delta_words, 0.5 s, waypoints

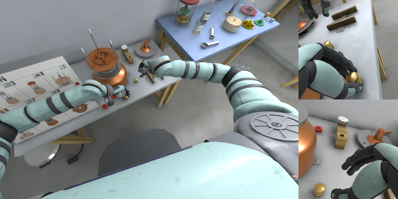R -23 472 370, -43 90 -4, -9 0 100, 34, tips 12 16 104, 20 63 105, 5 63 105. L -109 540 244, 27 95 -16, -52 0 -86, 14, tips 13 -27 104, 20 -54 105, 5 -53 105. Base. Head -16 56. Camera 560, 5 92 39, 100 -5 0

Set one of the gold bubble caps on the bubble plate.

R right 0 open 1t500500500i500500500m500500500 L left 30 up 159 away 23 cw 12 close 14t500488496i499506498m501506498 B500500500
